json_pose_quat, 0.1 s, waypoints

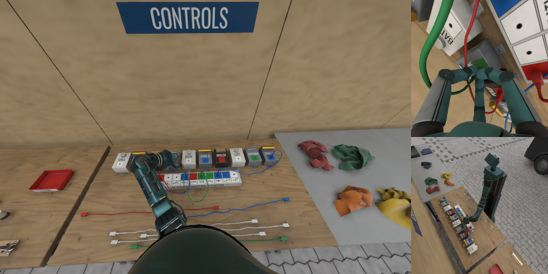R 599 116 96, 49 -12 -87, -24 93 -26, 4, tips 0 -14 152, 2 1 146, -13 8 152. Base. Camera 110 -13 771, 69 -11 -72, -16 -99 0
{"arm": {"position": [0.599, 0.116, 0.096], "rotation": [0.240, -0.153, 0.954, -0.099], "gripper": 0.004, "thumb": [0.000, -0.014, 0.152], "index": [0.002, 0.001, 0.146], "middle": [-0.013, 0.008, 0.152]}, "base": [0.000, 0.000, 0.000]}

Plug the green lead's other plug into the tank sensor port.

{"arm": {"position": [0.606, 0.119, 0.090], "rotation": [0.245, -0.153, 0.952, -0.100], "gripper": 0.000, "thumb": [0.000, -0.002, 0.145], "index": [-0.003, -0.002, 0.143], "middle": [0.003, -0.002, 0.142]}}
